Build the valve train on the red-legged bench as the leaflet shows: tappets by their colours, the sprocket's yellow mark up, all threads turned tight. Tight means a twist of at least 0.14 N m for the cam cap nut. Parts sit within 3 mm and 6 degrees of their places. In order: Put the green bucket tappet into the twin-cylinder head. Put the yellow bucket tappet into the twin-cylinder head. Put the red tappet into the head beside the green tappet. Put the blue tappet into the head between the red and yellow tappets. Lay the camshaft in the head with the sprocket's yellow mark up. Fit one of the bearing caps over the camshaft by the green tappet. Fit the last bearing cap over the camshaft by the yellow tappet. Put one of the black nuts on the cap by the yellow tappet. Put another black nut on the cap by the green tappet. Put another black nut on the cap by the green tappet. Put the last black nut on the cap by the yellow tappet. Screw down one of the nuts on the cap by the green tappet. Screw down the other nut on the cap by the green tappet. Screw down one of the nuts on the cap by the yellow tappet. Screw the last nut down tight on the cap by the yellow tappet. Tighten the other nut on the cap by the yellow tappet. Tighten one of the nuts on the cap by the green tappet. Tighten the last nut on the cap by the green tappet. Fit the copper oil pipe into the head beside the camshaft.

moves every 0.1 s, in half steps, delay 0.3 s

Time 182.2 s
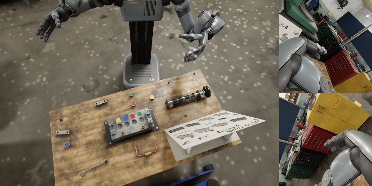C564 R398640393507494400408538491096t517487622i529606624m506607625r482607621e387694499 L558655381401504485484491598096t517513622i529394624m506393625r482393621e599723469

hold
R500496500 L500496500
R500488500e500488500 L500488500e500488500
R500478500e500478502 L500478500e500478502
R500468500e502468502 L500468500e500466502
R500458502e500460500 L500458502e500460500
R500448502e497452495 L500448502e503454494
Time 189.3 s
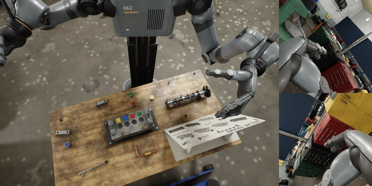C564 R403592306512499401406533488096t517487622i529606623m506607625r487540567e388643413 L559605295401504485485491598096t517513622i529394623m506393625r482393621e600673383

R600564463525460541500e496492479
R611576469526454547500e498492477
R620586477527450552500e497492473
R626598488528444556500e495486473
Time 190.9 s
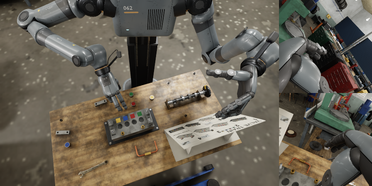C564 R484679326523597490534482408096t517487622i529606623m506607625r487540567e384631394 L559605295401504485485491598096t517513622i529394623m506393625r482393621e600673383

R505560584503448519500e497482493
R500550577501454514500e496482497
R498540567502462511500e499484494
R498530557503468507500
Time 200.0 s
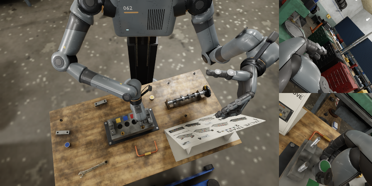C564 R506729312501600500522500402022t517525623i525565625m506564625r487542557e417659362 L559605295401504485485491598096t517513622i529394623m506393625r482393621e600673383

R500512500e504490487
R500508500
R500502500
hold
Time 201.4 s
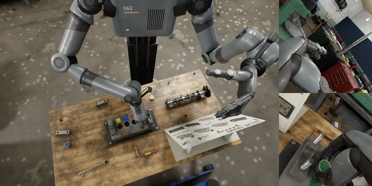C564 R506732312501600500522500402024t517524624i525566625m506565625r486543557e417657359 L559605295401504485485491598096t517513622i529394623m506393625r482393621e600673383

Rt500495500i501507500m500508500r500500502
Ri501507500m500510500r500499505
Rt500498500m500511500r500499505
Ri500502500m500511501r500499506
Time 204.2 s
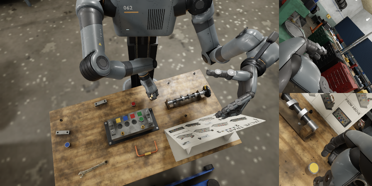C564 R523737357500600500553500415046t517516624i526578625m506578625r487540567e464627332 L559605295401504485485491598096t517513622i529394623m506393625r482393621e600673383

R505514497
R510532492e517518507
R512544490e533518510
R510544492e537514511
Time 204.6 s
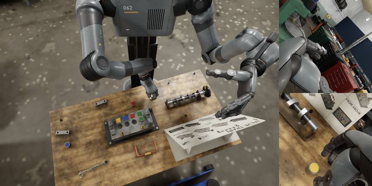C564 R523737357500600500553500415046t517516624i526578625m506578625r487540567e464628332 L559605295401504485485491598096t517513622i529394623m506393625r482393621e600673383

R507538493e534514512
R503532496e532512512
R500522500e523508508
hold
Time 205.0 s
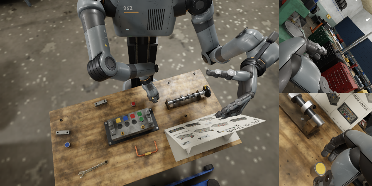C564 R526747355500600500553500415046t517516624i526578625m506578625r487540567e471632335 L559605295401504485485491598096t517513622i529394623m506393625r482393621e600673383

hold
Rt500501500i500499500m500499500
Rt500505500i500495500m500495500
Rm500495500
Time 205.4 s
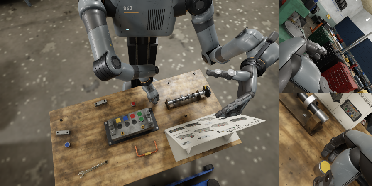C564 R526750355500600500553500415045t517516624i526578625m506578625r487540567e474633336 L559605295401504485485491598096t517513622i529394623m506393625r482393621e600673383

Rt500505500i499494500m500495500
Rt500504500i499494500m500495500
Rt500504500i499494500m500495500
Rt500504500i499494500m500495500
Rt500504500i499494500m500495500
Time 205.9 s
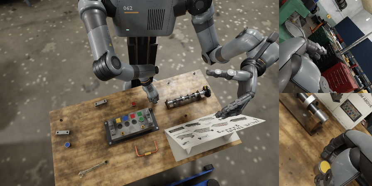C564 R526750355500600500553500415034t517521624i526571625m506572625r487540567e474633336 L559605295401504485485491598096t517513622i529394623m506393625r482393621e600673383

Rt500505500i499494500m500495500
Rt499500500i500499500m500494500
Rm500497500
Rt500506499i500495499m500498499
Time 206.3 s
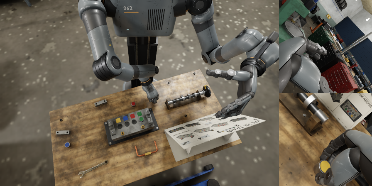C564 R526750355500600500553500415025t517524624i525566625m506567625r487540567e474633336 L559605295401504485485491598096t517513622i529394623m506393625r482393621e600673383

Rt501512497i499493498m500497498r500500497
Rt501513497
Ri499493498m500496498r500500497
R500494500t502511498m500495498r500500497
R500484500t502511498r500500497
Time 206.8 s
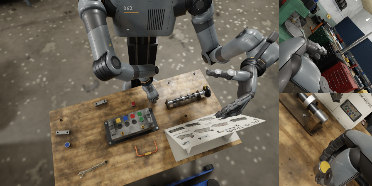C564 R526750355500600500553500415023t516524624i525564625m506564625r487541565e474633336 L559605295401504485485491598096t517513622i529394623m506393625r482393621e600673383

R500470500t502512498r500500497
R500460500r500500497
R500466500i499492498
Rt502513497r500501497
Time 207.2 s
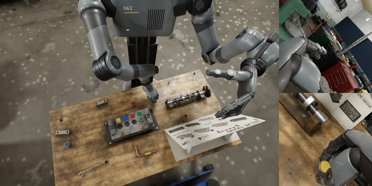C564 R526747355500600500553500415023t517525624i525564625m506564625r487541561e473630335 L559605295401504485485491598096t517513622i529394623m506393625r482393621e600673383

Rt502514497m500494498
Rt502515496i499491497
Rr500501499
R496484497
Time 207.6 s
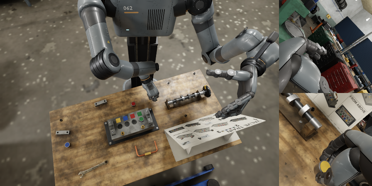C564 R526742355500600500553500415022t517525624i525564625m506564625r487541558e473626334 L559605295401504485485491598096t517513622i529394623m506393625r482393621e600673383

R489462492r500501499
R476442477500502502500e462450483
R461430458e443428479
R444430441500502500500e424420484
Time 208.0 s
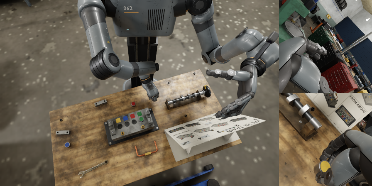C564 R525740354500600500553500415022t517525624i525564625m506564625r487542557e472623333 L559605295401504485485491598096t517513622i529394623m506393625r482393621e600673383

R433438431502502498500e412418492
R424452423e420418502
R420462416502504500500e425424511
R420472414e403450519
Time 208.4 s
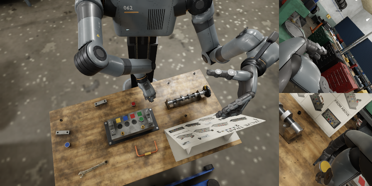C564 R518727346500600500552500415022t517525624i525564625m506564625r486543556e462611330 L559605295401504485485491598096t517513622i529394623m506393625r482393621e600673383

R418484416502504500500e379480529
R414494413502504500500e373502538
R414504415e391516541
R419514418502502500500e416526538
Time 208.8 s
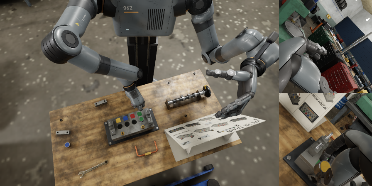C564 R501719329500600501551501414022t517525624i525564625m506564625r486543556e443597331 L559605295401504485485491598096t517513622i529394623m506393625r482393621e600673383

R428524426e440532530
R449536446500502500500e460542519
R473542469e475546512
R490532488e489540504
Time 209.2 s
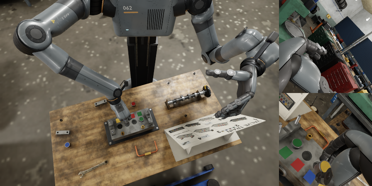C564 R483719311500600502549502413022t517525624i525564625m506564625r486543556e420599340 L558605295401504485485491598096t517513622i529394623m506393625r482393621e600673383

hold
R500500500
hold
hold
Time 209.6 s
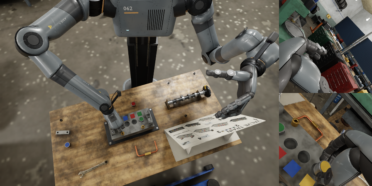C564 R475727303500600503548502412022t517525624i525564625m506564625r486543556e414607342 L559605295401504485485491598096t517513622i529394623m506393625r482393621e600673383

hold
R504502499
R507504495e500510500
R507504497
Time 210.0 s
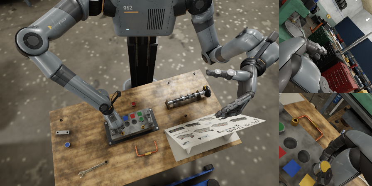C564 R475727303500600502548502412022t517525624i525564625m506564625r486543556e414608342 L559605295401504485485491598096t517513622i529394623m506393625r482393621e600673383

hold
hold
hold
R498502500
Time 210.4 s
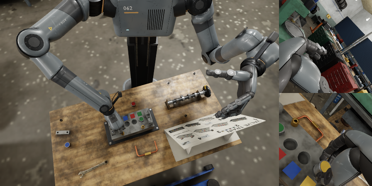C564 R476728302500600502548502412022t517525624i525564625m506564625r486543556e414609342 L559605295401504485485491598096t517513622i529394623m506393625r482393621e600673383

R498504500e491510504
R500506500e491514506
R500508502498500500500e488516508
R500510500e493514505
R500512500
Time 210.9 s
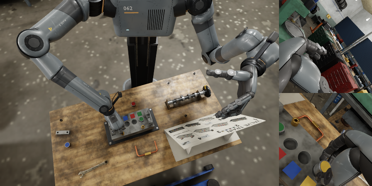C564 R476728302500600502548502412022t517525624i525564625m506564625r486543556e413611343 L559605295401504485485491598096t517513622i529394623m506393625r482393621e600673383

R500508500
hold
hold
R500502500
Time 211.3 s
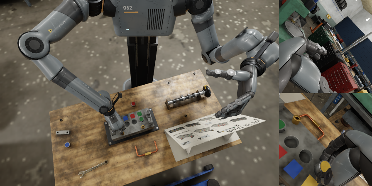C564 R476730302500600502548501412022t517525624i525564625m506564625r486543556e412613344 L559605295401504485485491598096t517513622i529394623m506393625r482393621e600673383

R500504500t502511497i499493498m500496498
Rt501504499i500498499m500499499
Rt500499500i500501500m500501500
Ri500502500m500502500
Rt500499500i500502500m500503500
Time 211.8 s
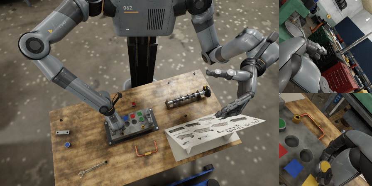C564 R476731302500600501548501412022t517525624i525564625m506564624r486543556e412614344 L559605295401504485485491598096t517513622i529394623m506393625r482393621e600673383

Rt500498500i500503500m500504501
Rt500495500i501507500m500509501r500499502
Rt500495500i501508500m500512501r500499505
Rt500497500i501506500m500514501r500497506
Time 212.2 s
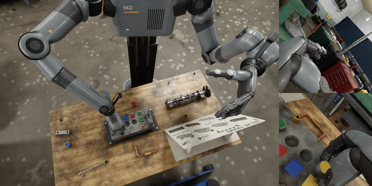C564 R476731302500600501548501412026t517522624i525566625m506564624r486543556e412614344 L559605295401504485485491598096t517513622i529394623m506393625r482393621e600673383

Rt500501500i500502500m500514501r500498506
Rm500514502r500499505
Rm500514502r500500504
R503498492m500514502
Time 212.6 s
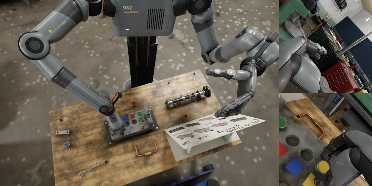C564 R475731303500600501548501412036t517518624i526574625m506568623r487540561e412614344 L558605296401504485485491598096t517513622i529394623m506393625r482393621e600673383

R503482494m500515503
R506464503t500498500i500502500m500514502
R516462533494494499500t500496500i500504500m500511501
R523472563485488495500m500500499e446528549
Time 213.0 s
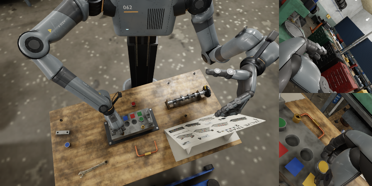C564 R475730302500600501548501412038t517520624i526574625m506575624r487540566e411613344 L558605296401504485485491598096t517513622i529394623m506393625r482393621e600673383

R526486572485486493500i500503500m500493499e440558562
R521496565487488496500m500491499e439580578
R520504557490488498500e444598594 L496500499
R519506552492488499500e452598605
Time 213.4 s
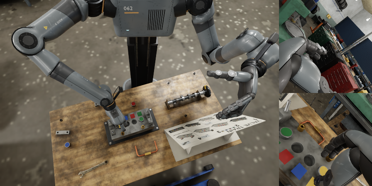C564 R480723310502600495553494415048t517517624i526577625m506586625r487540566e402616352 L559605295401504485485491598096t517513622i529394623m506393625r482393621e600673383

R524512567496484499500e472578586
R531518589502480502500e490554557
R537530596511478506500 L504500503
R535540586517480507500
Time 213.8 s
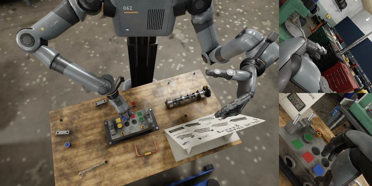C564 R483724321504599489559489420046t517516624i526578625m506579624r487540566e394632368 L558605295401504485485491598096t517513622i529394623m506393625r482393621e600673383

R526544560515486507500
R514544535509494504500
R505530517
L498498502
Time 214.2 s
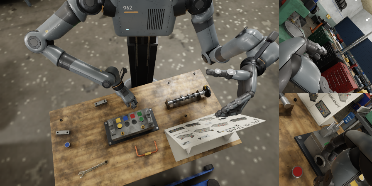C564 R490731342500600497572497430046t517516624i526578625m506578624r487540566e396642373 L559605295401504485485491598096t517513622i529394623m506393625r482393621e600673383

R500502500
hold
hold
R503516494500498500500
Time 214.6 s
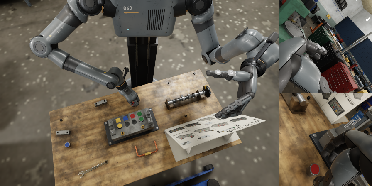C564 R492736345499600499572500431046t517516624i526578625m506578624r487540566e397645373 L559605295401504485485491598096t517513622i529394623m506393625r482393621e600673383

R506538491
R508548489502498498500
R508548491
R505540493
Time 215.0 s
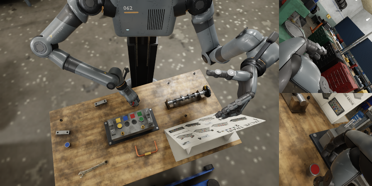C564 R492738344499600499573500431046t517516624i526578625m506578624r487540566e397645373 L559605295401504485485491598096t517513622i529394623m506393625r482393621e600673383

R504534499e512528514
R502520500e505520517
hold
hold
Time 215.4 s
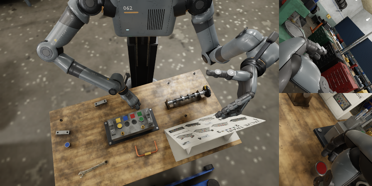C564 R493749342500600501573500432046t517516624i526578625m506578624r487540566e402652372 L559605295401504485485491598096t517513622i529394623m506393625r482393621e600673383

Rt500501500i500498500m500499500
Rt500504500i500495500m500495500 L500500500
hold
Rt500504500i499494500m500495500
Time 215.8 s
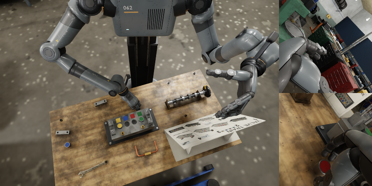C564 R493750342500600500573500432045t517516624i526578625m506578624r487540566e402653373 L559605295401504485485491598096t517513622i529394623m506393625r482393621e600673383

Rt500504500i499494500m500495500
Rt500504500i499494500m500495500
Rt500504500i499494500m500495500
Rt500505500i499494500m500495500
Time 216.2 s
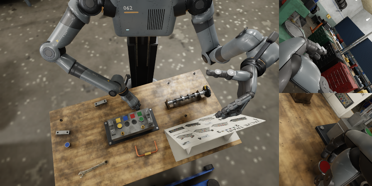C564 R493750342500600500573500432036t517520624i526572625m506573624r487540566e402653373 L559605295401504485485491598096t517513622i529394623m506393625r482393621e600673383

Rt500505500i499494500m500495500
Rt500500499i500499499m500495500
Rm500495500
Rm500495500
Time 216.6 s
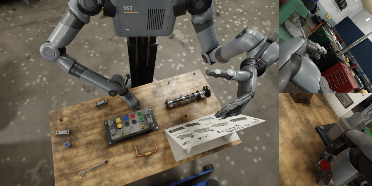C564 R493750342500600500573500432027t517523624i525566625m506568624r487540566e402653373 L559605295401504485485491598096t517513622i529394623m506393625r482393621e600673383

Rt500507499i500496499m500500499
Rt501512498i499494499m500499498r500501498
Rm500499499r500500497
R500492500t501511498i499494499m500496499
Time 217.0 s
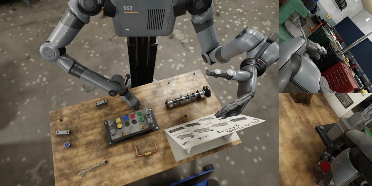C564 R493750342500600500573500432025t517522623i525565624m506562625r487540566e402653373 L559605295401504485485491598096t517513622i529394623m506393625r482393621e600673383

R500484500r500500497
R500470500i499493498r500500497
R500460502m500496498
R500468500t501512498i499492498m500495498r500500497
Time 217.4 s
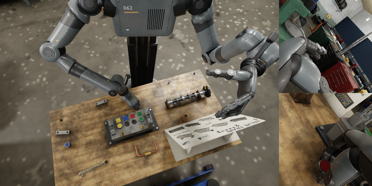C564 R493749342500600500573500432023t516525623i525565625m506564625r487540563e402652373 L559605295401504485485491598096t517513622i529394623m506393625r482393621e600673383

Rt502513497
R500498500t502514497i499492498r500501497
hold
R500498500m500495498r500501498
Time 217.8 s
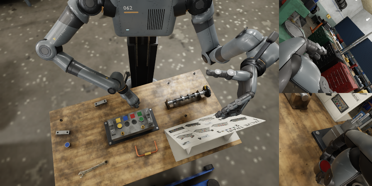C564 R493743342500600500573500432022t516525623i525564625m506563624r487540560e400649373 L559605295401504485485491598096t517513622i529394623m506393625r482393621e600673383

R501478496500502500500
R500452488500504500500
R502428468500512500500i499491498r500502499
R504412446500524498500
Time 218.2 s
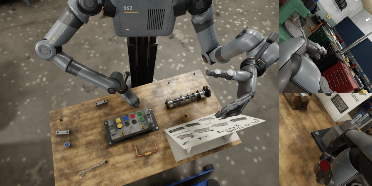C564 R493742342500600501573500432022t516525623i525564625m506563624r487541557e399649372 L559605295401504485485491598096t517513622i529394623m506393625r482393621e600673383

R506420422501536496500
R507442404501544496500
R507470396503548496500
R508496398503548496500
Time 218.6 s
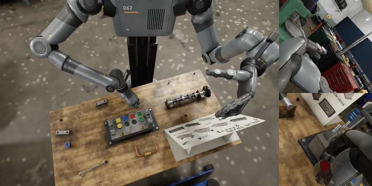C564 R494727334501600500564499423022t516525623i525564625m506563624r486543556e398643370 L559605295401504485485491598096t517513622i529394623m506393625r482393621e600673383

R506522422500536498500
R504538454498520500500
R501532482
R500514498
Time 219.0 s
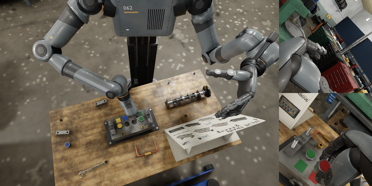C564 R495721315504600502538500407022t516525623i525564625m506563624r486543556e403646365 L559605295401504485485491598096t517513622i529394623m506393625r482393621e600673383

hold
R500500500
hold
R498506500498500498500
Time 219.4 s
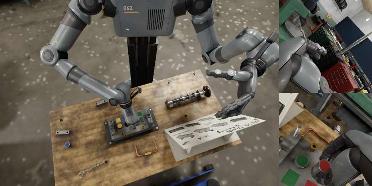C564 R496727309505600501529499404022t516525623i525564625m506563624r486543556e407651364 L559605295401504485485491598096t517513622i529394623m506393625r482393621e600673383

R498512502499500496500
R498514502
R498510500
R500510500
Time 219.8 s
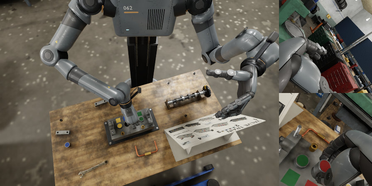C564 R496728308506600500529498404022t516525623i525564625m506563624r486543556e407651365 L559605295401504485485491598096t517513622i529394623m506393625r482393621e600673383

R500512500
R500510502
hold
hold
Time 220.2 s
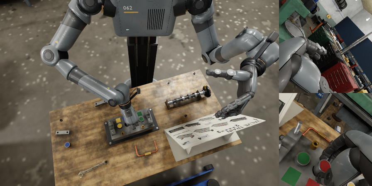C564 R496730308507600500529498404022t516525623i525564625m506563624r486543556e408652365 L558605295401504485485491598096t517513622i529394623m506393625r482393621e600673383

R500500500
hold
R500500500
R500502500t501512498i499492497m500497499
Rt501505499i500497499m500499499
R500502500t500499500i500501500m500501500
